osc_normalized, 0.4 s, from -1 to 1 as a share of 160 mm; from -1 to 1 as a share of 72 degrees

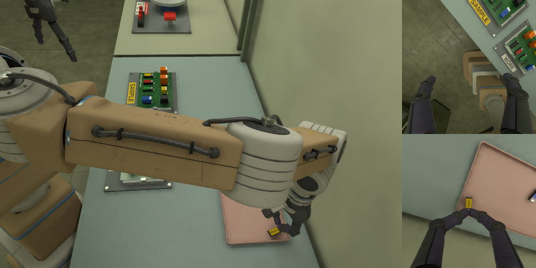R 317 -619 62, 0 1 -100, 53 85 1, 0, tips 0 -8 145, 0 6 146. L 310 147 274, 0 0 -100, 0 -100 0, 126, tips 0 75 146, 0 -74 147. Base. Camera -62 -591 724, 57 34 -74, 56 -83 5

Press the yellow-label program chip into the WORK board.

[-0.003, -0.013, -0.062, -0.001, 0.000, -0.010, 0.99, 0.000, 0.000, 0.000, 0.000, 0.000, 0.000, 0.000, 0.002, 0.000, 0.000, 0.000, 0.000, -1.00, 0.000, 0.000, 0.000, 0.000, 0.000, 0.000, 0.000, 0.000, 0.000]
